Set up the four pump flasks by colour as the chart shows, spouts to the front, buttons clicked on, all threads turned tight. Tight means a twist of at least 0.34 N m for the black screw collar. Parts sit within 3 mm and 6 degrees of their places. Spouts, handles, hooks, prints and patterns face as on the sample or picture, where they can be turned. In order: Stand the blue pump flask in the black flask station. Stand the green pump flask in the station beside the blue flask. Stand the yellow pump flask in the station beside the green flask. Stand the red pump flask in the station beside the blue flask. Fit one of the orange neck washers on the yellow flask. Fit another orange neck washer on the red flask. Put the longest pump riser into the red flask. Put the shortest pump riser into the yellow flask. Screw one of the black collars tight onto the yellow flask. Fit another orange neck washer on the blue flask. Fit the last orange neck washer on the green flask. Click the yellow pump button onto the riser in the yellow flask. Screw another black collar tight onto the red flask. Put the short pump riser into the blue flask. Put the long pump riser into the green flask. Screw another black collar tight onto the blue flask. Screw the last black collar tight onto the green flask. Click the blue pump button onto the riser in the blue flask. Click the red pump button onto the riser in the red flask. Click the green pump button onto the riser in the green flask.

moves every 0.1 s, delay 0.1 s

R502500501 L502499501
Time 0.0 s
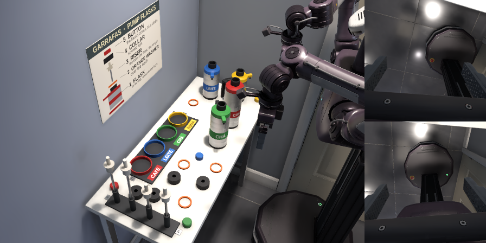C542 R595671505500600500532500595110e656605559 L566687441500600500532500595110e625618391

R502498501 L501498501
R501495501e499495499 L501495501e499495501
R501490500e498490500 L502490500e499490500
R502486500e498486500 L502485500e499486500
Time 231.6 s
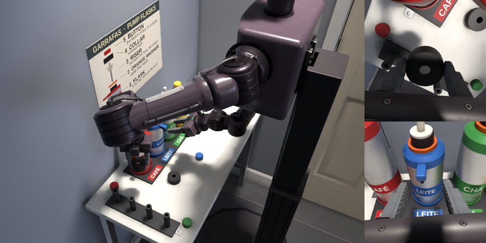C542 R490731498420548536541500591050e596687527 L460736453500600500600500496053e465627390

R483509509e493502492 L519455517499485500500
R484511509 L519458521499485500500e494486514
R487508508 L519461526500484499500e492478523
R493504504e495502501 L519466532500484499500e491469533
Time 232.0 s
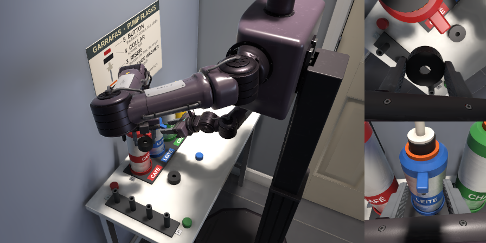C542 R482734501422548540545499589050e592688522 L468714462500600500597500522053e464621392

R499501501 L517471536500483500500e493466543
L512478542500483500500e496469547
L507487547500483500500e499483549
L501496549500483500500e501499547
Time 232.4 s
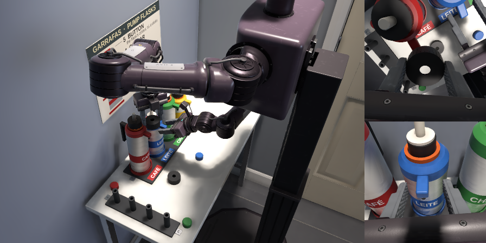C542 R481735502422548540545499589050e591689522 L474703478500600500589500546053e461607409

L497502549500483500500e504505546
L493507547501484500500
L492510543501486500500
L494509534501490500500
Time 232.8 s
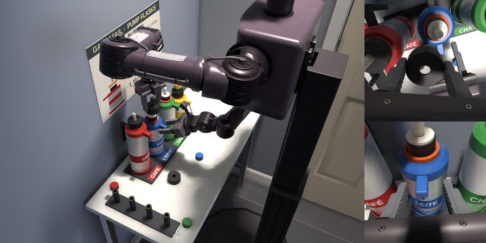C542 R481735502422549540545500589050e591689522 L472705500500600500574500567053e462608430

L496506523501493501500
L498502511
hold
L501499498500500500500
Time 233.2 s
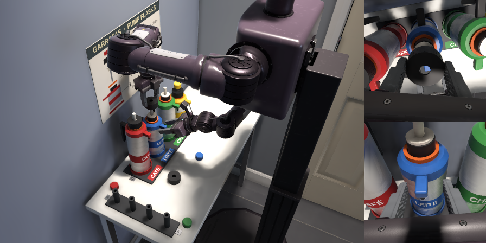C542 R481735502422548540545500589050e591689522 L470707509500600500568500573053e465612440

hold
hold
hold
R501499501
hold
